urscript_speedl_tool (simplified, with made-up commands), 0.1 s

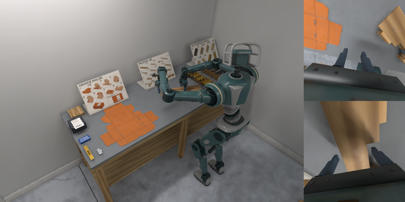R 299 1213 1673, 1 100 1, 18 1 -98, 98. L 66 1057 1425, 0 100 1, 77 0 64, 40. Base. Camera 1278, -1 64 77, 100 2 0

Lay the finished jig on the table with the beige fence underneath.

right: speedl(in_tool([0.075, -0.032, -0.166, 0.01, -0.01, 0.53]), a=5)
right: rq_move(28)
left: speedl(in_tool([0.000, 0.000, 0.000, 0.00, 0.00, 0.00]), a=5)
left: rq_move(163)
set_base([0.000, 0.000, 0.00])
